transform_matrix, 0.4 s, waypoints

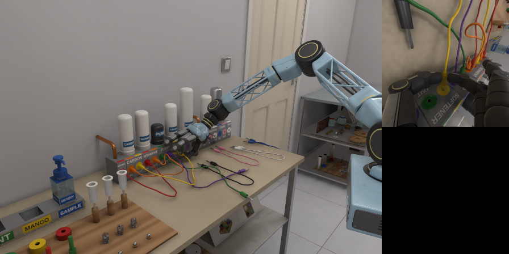R 856 -98 849, 40 62 -68, 18 68 72, 8, tips 0 -18 158, 30 94 177, 0 13 160, -30 94 177. Base. Camera 244 987 1415, 43 -84 -33, -89 -46 0
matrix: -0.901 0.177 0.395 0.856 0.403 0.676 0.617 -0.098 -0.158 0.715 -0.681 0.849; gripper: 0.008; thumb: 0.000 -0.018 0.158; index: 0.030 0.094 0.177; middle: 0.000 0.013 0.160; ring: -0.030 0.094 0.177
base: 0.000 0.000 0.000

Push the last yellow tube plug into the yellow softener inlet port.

matrix: -0.901 0.178 0.395 0.868 0.403 0.676 0.617 -0.102 -0.157 0.716 -0.681 0.848; gripper: 0.000; thumb: 0.000 -0.005 0.149; middle: 0.000 -0.008 0.146
